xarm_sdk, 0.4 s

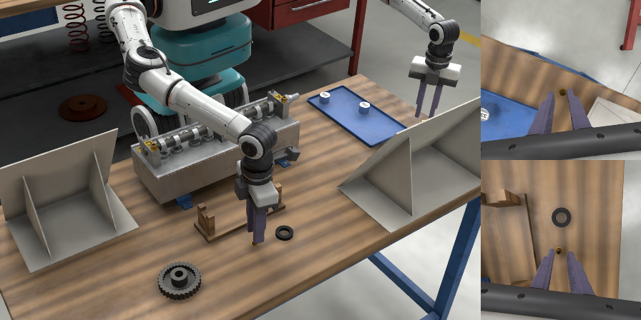R 620 -284 43, 0 0 -100, 94 -33 -1, 26. L 560 410 37, 0 0 -100, 90 43 0, 26. Base. Camera 1321 -900 995, -61 49 -62, 63 78 0
right.set_servo_cartesian([620.0, -283.7, 43.5, -179.7, -0.1, 70.5])
right.set_gripper_position(175)
left.set_servo_cartesian([560.4, 410.2, 37.1, -180.0, -0.2, 115.3])
left.set_gripper_position(175)
base.move(0.0, 0.0, 0.0)

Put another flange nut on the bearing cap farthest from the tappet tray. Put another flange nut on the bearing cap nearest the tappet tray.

right.set_servo_cartesian([620.2, -284.5, 38.1, -180.1, -0.1, 70.4])
left.set_servo_cartesian([560.7, 410.5, 36.8, -180.1, -0.2, 115.2])
